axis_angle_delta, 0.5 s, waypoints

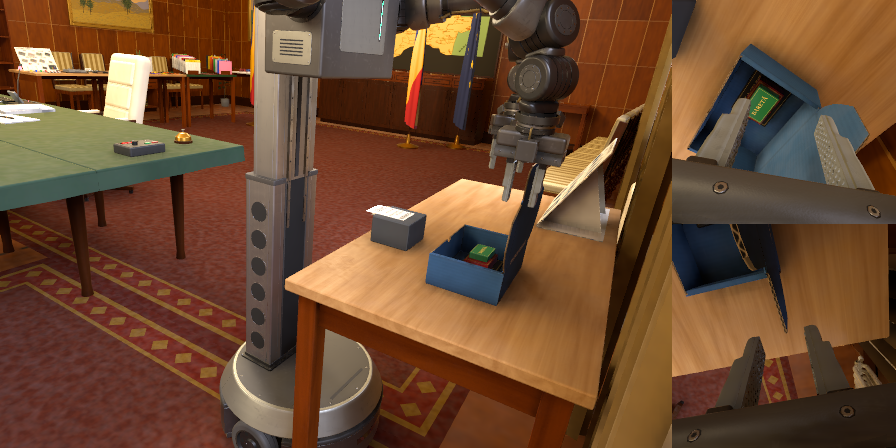R 616 -204 252, -2 9 -100, 100 3 -2, 35. L 509 118 242, 1 -9 -100, 92 40 -3, 56. Base. Camera 772 -1060 469, -51 79 -35, 83 56 7

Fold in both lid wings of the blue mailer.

right position: -0.1 0.0 0.0; rotation: 0.03 -0.48 -0.88 0.4
left position: 8.9 1.2 1.2; rotation: 0.00 -0.04 -1.00 22.2
base: 0.0 0.0 0.0
